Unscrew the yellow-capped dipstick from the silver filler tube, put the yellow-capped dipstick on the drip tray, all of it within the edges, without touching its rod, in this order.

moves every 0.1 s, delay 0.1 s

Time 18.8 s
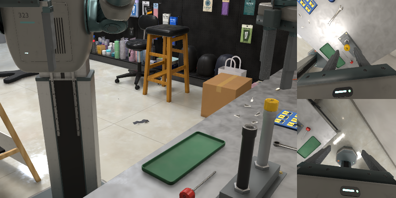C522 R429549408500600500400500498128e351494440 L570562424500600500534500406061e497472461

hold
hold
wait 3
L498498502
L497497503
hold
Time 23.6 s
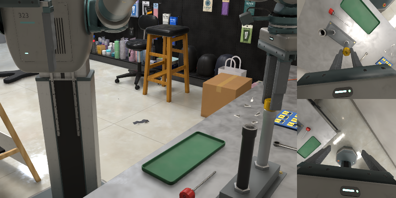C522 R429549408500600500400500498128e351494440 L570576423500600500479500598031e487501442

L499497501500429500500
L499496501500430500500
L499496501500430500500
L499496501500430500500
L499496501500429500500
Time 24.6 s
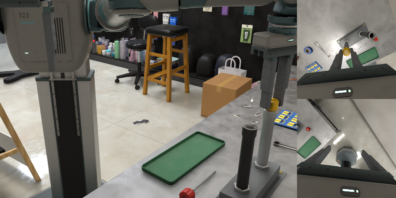C522 R429549408500600500400500498128e351494440 L570576423500600500414500448031e486512438

hold
hold
hold
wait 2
L499498501
hold
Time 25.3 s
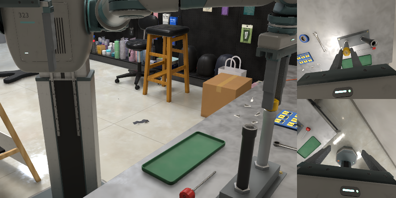C522 R429549408500600500400500498128e351494440 L570576423500600500428500430031e486512438

hold
hold
L499499501500500500500
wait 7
L499499501500500500512
hold
L499498501500501500500
L498497502500512500500
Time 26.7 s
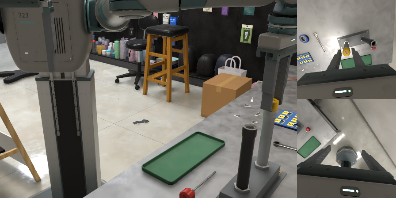C522 R429549408500600500400500498128e351494440 L570576423500600500428500430043e487512438

L498496502499526500500
L498496502499545500500
L499497501500559500500
L499497501500568500500
L499498501500571499500
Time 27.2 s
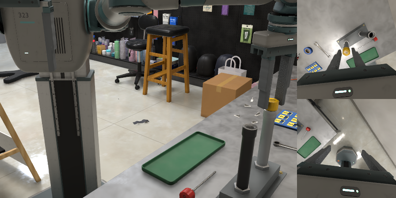C522 R429549408500600500400500498128e351494440 L570576423500600500407500463043e486510439

L499499501500573500500e502488504
L499498502500573499500
L499498501500574500500
L499498502500574500500
L499498501500574500500
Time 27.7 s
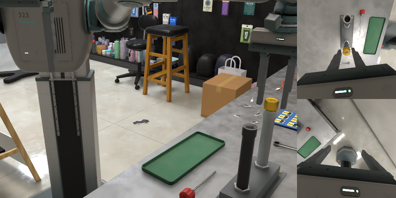C522 R429549408500600500400500498128e351494440 L570576423500600500419500558043e487505440

L498499501500573500500
L498499501499573500500e503486506
L498498501499573500500
L499498502499574499500
L499498501500574499500e505483508
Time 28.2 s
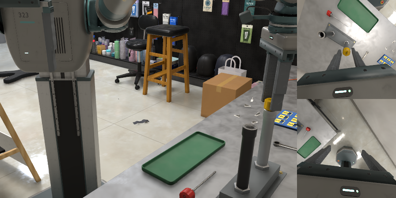C522 R429549408500600500400500498128e351494440 L570576423499600500506500600043e488499442

L499499501500574499500
L499498501500574500500
L499498501500573500500
L499498502500573500500
L499498501500573500500
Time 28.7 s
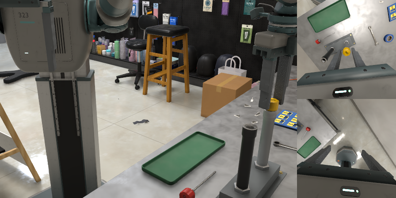C522 R429549408500600500400500498128e351494440 L570576423500600500588500547043e490491446

L499499501500574500500
L499498501500574500500e513481515
L499499501500574500500
L499498502500573500500
L498498501500572500500
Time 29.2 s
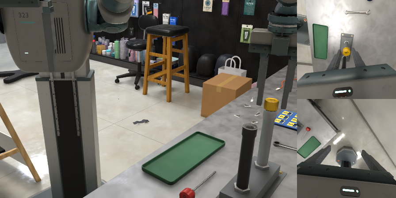C522 R429549408500600500400500498128e351494440 L570576423500600501587500450043e493483452

L498498501500565500500
L498499501500555500500
L499499501499537500500
L499499501499521500500
hold
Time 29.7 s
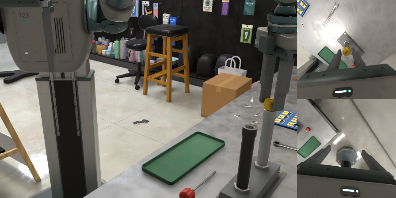C522 R429549408500600500400500498128e351494440 L570576423500600500520500402043e499476458

L499498501500502500460
L499498501500500500460
L499498501500500500462
hold
hold
hold
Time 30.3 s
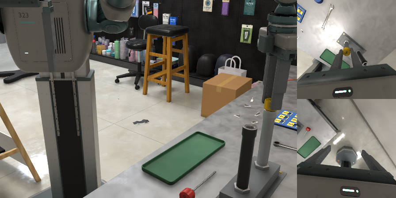C522 R429549408500600500400500498128e351494440 L570576423500600500513500401031e499475459

L499498501500486500500
L499498501500471500500
L499498502500452500500
L499498501500440500500
L499497502500432500500
L499497502500428500500
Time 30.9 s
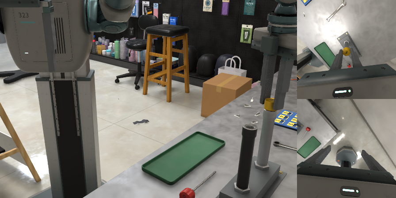C522 R429549408500600500400500498128e351494440 L570576423500600500552500415031e496479456

L499497502500427500500
L499497502500426500500
L499497502501427500500
L499497502500426500500
L499497502500426500500
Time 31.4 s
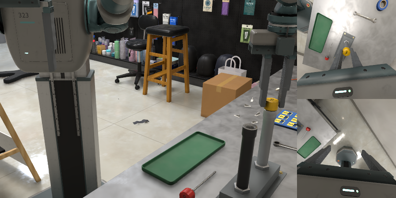C522 R429549408500600500400500498128e351494440 L570576423500600500600500498031e491487449

L499497502500426500500
L498497502500427500500e498520490
L499497502500427500500
L498497502500426500500
L499497502500426501500
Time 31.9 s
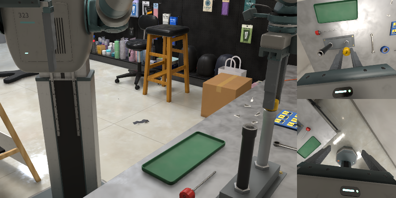C522 R429549408500600500400500498128e351494440 L570576423500600500555500584031e488495444

L498496501500426501500
L498496501500426500500
L499496501500426500500
L499496501500427500500
L499496502500427500500
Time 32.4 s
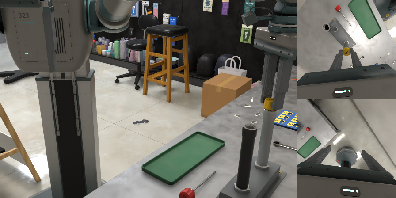C522 R429549408500600500400500498128e351494440 L570576423500600500458500591031e487503441

L499496502500427500500e502514496
L499496502500426500500e502512497
L499496501500426500500
L499496501500426500500
L499496501500428500500
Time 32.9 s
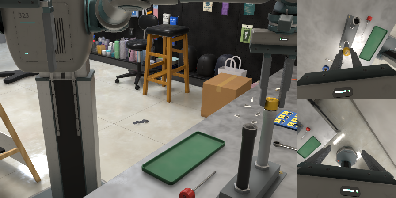C522 R429549408500600500400500498128e350494440 L570576423500600500401500512031e486508439

L499496501500435500500
L499496501500446500500
L499496501500464500500
hold
hold
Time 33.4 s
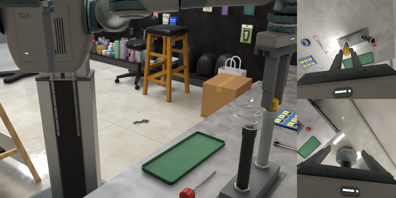C522 R429549408500600500400500498128e351494440 L570575423500600500424500435031e486512438

hold
hold
hold
L499498501
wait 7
L499498501500500500512
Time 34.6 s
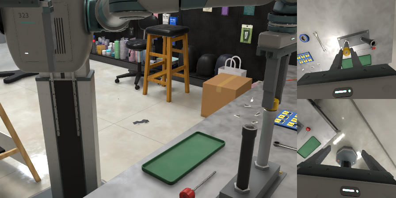C522 R429549408500600500400500498128e351494440 L570575423500600500429500430031e486513438

hold
hold
hold
L498499502500503500500
L498498502500515500500
L498497502500530500500
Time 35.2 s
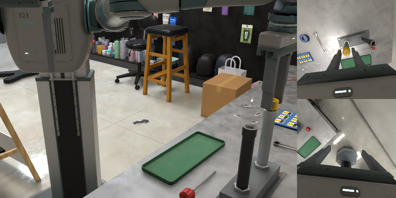C522 R429549408500600500400500498128e351494440 L570575423500600500428500430043e487513438

L499496501499548500500
L499497501500561500500
L499498501500568500500
L499498501500572500500
L499498501500573500500
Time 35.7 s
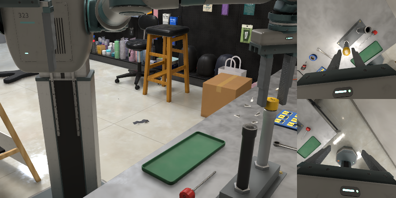C522 R429549408500600500400500498128e351494440 L570575423500600500401500485043e487510439

L499499502500574500500e503488504
L498499502500574500500
L498498501499574500500
L498498501499573499500
L499498501499573499500
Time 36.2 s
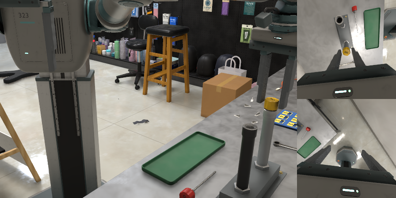C522 R429549408500600500400500498128e351494440 L570575423499600500435499576043e487505440

L499499501500573499500e503487505
L499499501500574500500
L499499501500574500500
L499498501500574500500
L499498502500574500500
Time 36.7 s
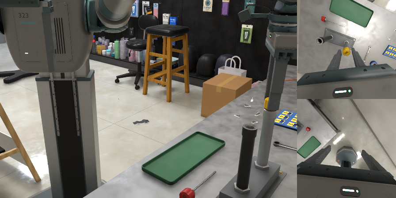C522 R429549408500600500400500498128e351494440 L570575423499600500530500596043e488499443

L499498501500574500500e506482510
L499499501499573500500
L499499501499573500500
L499499502499573500500
L499498501500574499500
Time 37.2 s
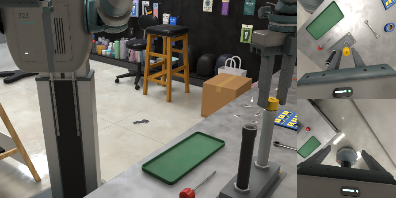C522 R429549408500600500400500498128e351494440 L570575423500600500597500525043e490491447

L499498501500574499500
L498498501500574500500
L498499501500573500500
L499499501500571500500
L499499501500564500500
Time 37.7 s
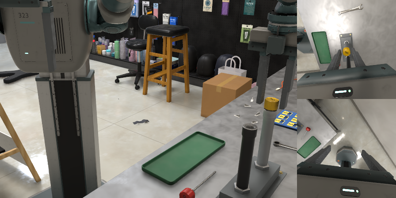C522 R429549408500600500400500498128e351494440 L570575423500600500573500431043e494483452

L499498501500552500500
L499498501500534500500
hold
hold
L498498501500502500460
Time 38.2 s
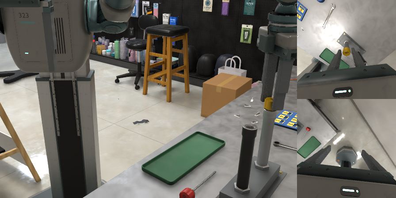C522 R429549408500600500400500498128e351494440 L570575423500600500515500401043e498477457

L498498501500500500460
L498498501500500500460
L498499501500500500490
L498499501500500500490
L499499501500500500490
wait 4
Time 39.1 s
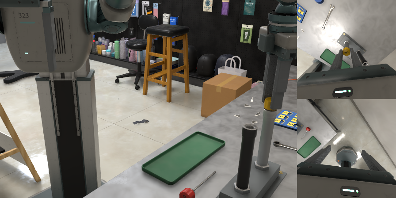C522 R429549408500600500400500498128e351494440 L570575423500600500513500401031e498477457

L499498501500486500500
L498498501500471500500
L498498501500452500500
L498498501500440500500
L498498501500432500500
L499498501500428500500
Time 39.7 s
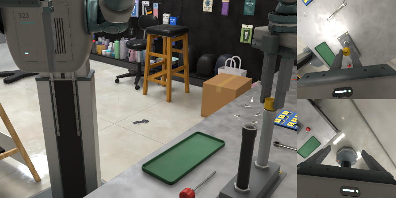C522 R429549408500600500400500498128e351494440 L570575423500600500553500415031e495481454

L499498501500427500500
L499498501500427500500e492523485
L499498501500427500500
L499498501500426500500
L499497501500426500500
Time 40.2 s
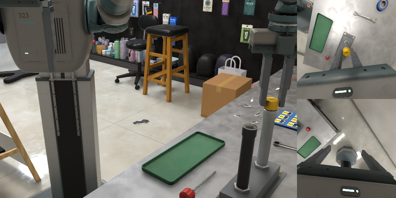C522 R429549408500600500400500498128e351494440 L570575423500600500600500498031e491489448

L499497501500426500500
L499497501500427500500
L499497501500427500500
L499497501500426500500
L499497501500426500500e500518493
